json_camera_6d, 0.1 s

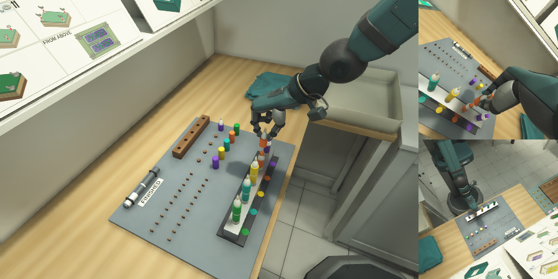R 135 -15 598, 3 73 69, -86 -33 39, 4, tips 15 32 124, 16 57 125, 6 45 63. Camera 1383, -4 -73 -68
{"arm": {"position": [0.135, -0.015, 0.598], "rotation": [-0.511, 0.601, -0.615, -0.859, -0.331, 0.391], "gripper": 0.004, "thumb": [0.015, 0.032, 0.124], "index": [0.016, 0.057, 0.125], "middle": [0.006, 0.045, 0.063]}}

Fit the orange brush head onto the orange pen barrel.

{"arm": {"position": [0.139, -0.004, 0.607], "rotation": [-0.510, 0.600, -0.617, -0.859, -0.325, 0.395], "gripper": 0.000, "thumb": [0.016, 0.043, 0.121], "index": [0.018, 0.047, 0.121], "middle": [0.006, 0.045, 0.062]}}
